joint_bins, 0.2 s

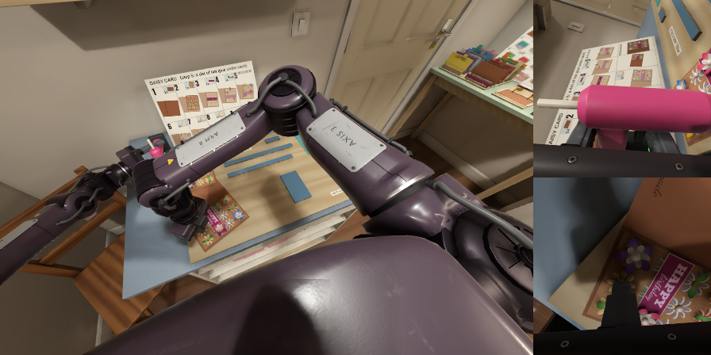R joints 95 -6 -111 90 -69 5 137, 380 95 31, 0 0 -100, 75 -66 0, 0. L joints 57 52 -79 79 1 34 -14, 659 136 144, 51 -85 -11, -21 0 -98, 48. Torso joints 698. Base. Head -23 55. Camera 123 -25 598, 53 -22 -82, -38 -92 0

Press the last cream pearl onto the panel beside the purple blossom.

126 127 126 126 129 127 127 0 128 128 128 128 128 128 128 109 128 128 128 128 128 128
